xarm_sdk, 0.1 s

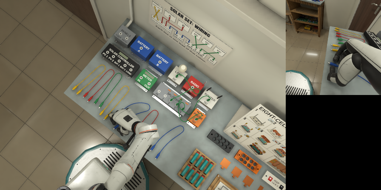R 380 222 0, -37 5 -93, 14 99 0, 10, tips 24 45 154, 25 89 157, 9 62 103, -14 57 91, -30 56 82. Base. Camera 441 90 1404, 12 11 -99, 72 -70 1
arm.set_servo_cartesian([380.4, 222.4, 0.2, -179.7, -22.1, 171.9])
arm.set_gripper_position(59)
arm.move_thumb(24.3, 44.7, 154.2)
arm.move_index(25.0, 89.0, 156.8)
arm.move_middle(9.0, 62.0, 102.6)
arm.move_ring(-14.2, 56.7, 91.0)
arm.move_little(-30.5, 55.9, 82.4)
base.move(0.0, 0.0, 0.0)

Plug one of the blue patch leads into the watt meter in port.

arm.set_gripper_position(60)
arm.move_thumb(24.5, 44.3, 154.3)
arm.move_index(25.0, 88.8, 156.7)
arm.move_middle(9.0, 61.8, 105.2)
arm.move_ring(-14.2, 56.6, 93.3)
arm.move_little(-30.4, 55.7, 84.9)
base.move(-0.2, 0.1, 0.0)
